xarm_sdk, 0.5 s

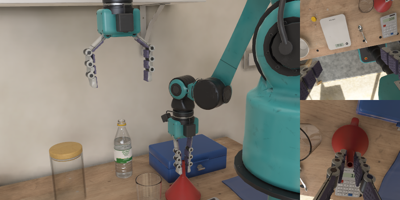R 549 50 105, -1 0 -100, 0 -100 0, 16. L 425 285 421, 0 0 -100, 0 -100 0, 116. Camera -231 518 570, 88 -40 -26, -42 -91 -2
right.set_servo_cartesian([549.3, 50.2, 105.2, -179.9, 0.4, -0.1])
right.set_gripper_position(120)
left.set_servo_cartesian([425.3, 284.9, 421.3, 180.0, 0.1, 0.0])
left.set_gripper_position(850)

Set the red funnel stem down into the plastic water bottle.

right.set_servo_cartesian([547.9, 37.7, 203.3, -173.5, -0.5, -0.1])
right.set_gripper_position(2)
left.set_servo_cartesian([458.3, 288.1, 421.7, 173.9, -11.3, -7.4])
